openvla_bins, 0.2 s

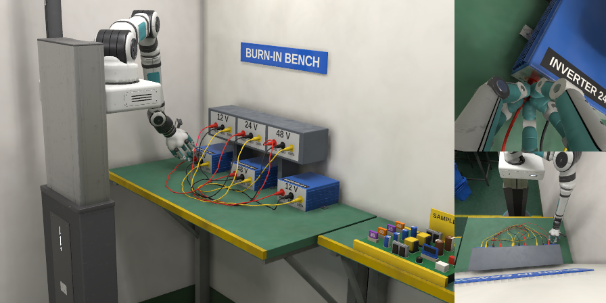R -159 18 2659, 51 65 56, 37 43 -83, 9, tips 0 -11 145, 10 -3 145, 3 8 144, -11 13 148, -17 -4 147. Base. Camera 752, 1 -97 -25

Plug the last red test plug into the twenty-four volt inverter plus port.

128 128 128 128 128 128 0 128 128 128 128 128 128 128 128 128 128 128 128 128 128 128 128 128 128
